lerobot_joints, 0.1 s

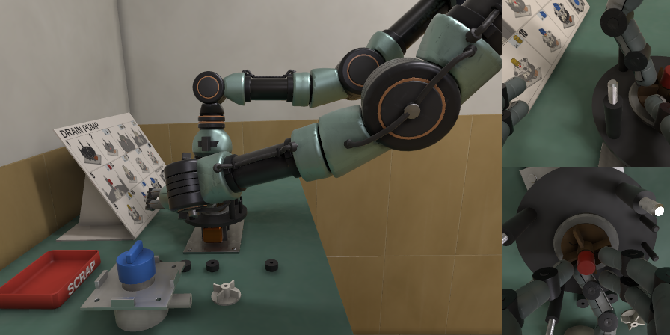R joints 41 -15 50 -4 -91 -170, 606 -63 106, 0 14 -99, -100 1 0, 22, tips 0 -20 146, 12 19 147, -12 19 147. L joints 33 -7 39 64 -51 -14, 664 -18 97, 44 -78 -44, -90 -40 -20, 104, tips 0 61 146, 12 -60 147, -12 -60 147. Torso joints 823. Base. Camera 358 625 349, 22 -95 -24, -98 -21 -3
{"right_j1.pos": 40.6, "right_j2.pos": -15.1, "right_j3.pos": 50.4, "right_j4.pos": -3.6, "right_j5.pos": -90.8, "right_j6.pos": -169.5, "right_grip.pos": 17, "right_thumb_x.pos": 0.0, "right_thumb_y.pos": -20.1, "right_thumb_z.pos": 145.5, "right_index_x.pos": 11.5, "right_index_y.pos": 18.7, "right_index_z.pos": 146.7, "right_middle_x.pos": -11.5, "right_middle_y.pos": 18.7, "right_middle_z.pos": 146.7, "left_j1.pos": 33.1, "left_j2.pos": -7.1, "left_j3.pos": 39.4, "left_j4.pos": 64.1, "left_j5.pos": -51.3, "left_j6.pos": -14.4, "left_grip.pos": 82, "left_thumb_x.pos": 0.0, "left_thumb_y.pos": 61.2, "left_thumb_z.pos": 145.9, "left_index_x.pos": 11.5, "left_index_y.pos": -59.8, "left_index_z.pos": 146.9, "left_middle_x.pos": -11.5, "left_middle_y.pos": -59.9, "left_middle_z.pos": 146.9, "t1.pos": 822.6, "forward.pos": 0.0, "left.pos": 0.0, "turn_left.pos": 0.0}

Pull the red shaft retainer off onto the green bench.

{"right_j1.pos": 41.1, "right_j2.pos": -15.0, "right_j3.pos": 49.7, "right_j4.pos": -3.4, "right_j5.pos": -90.6, "right_j6.pos": -169.5, "right_grip.pos": 9, "right_thumb_x.pos": 0.0, "right_thumb_y.pos": -15.2, "right_thumb_z.pos": 145.5, "right_index_x.pos": 11.5, "right_index_y.pos": 13.7, "right_index_z.pos": 146.7, "right_middle_x.pos": -11.5, "right_middle_y.pos": 13.7, "right_middle_z.pos": 146.7, "left_j1.pos": 32.7, "left_j2.pos": -7.3, "left_j3.pos": 38.7, "left_j4.pos": 63.6, "left_j5.pos": -49.8, "left_j6.pos": -16.8, "left_grip.pos": 84, "left_thumb_x.pos": 0.0, "left_thumb_y.pos": 62.6, "left_thumb_z.pos": 145.8, "left_index_x.pos": 11.5, "left_index_y.pos": -60.2, "left_index_z.pos": 146.9, "left_middle_x.pos": -11.5, "left_middle_y.pos": -60.2, "left_middle_z.pos": 146.8, "t1.pos": 822.0, "forward.pos": 0.0, "left.pos": 0.0, "turn_left.pos": 0.0}
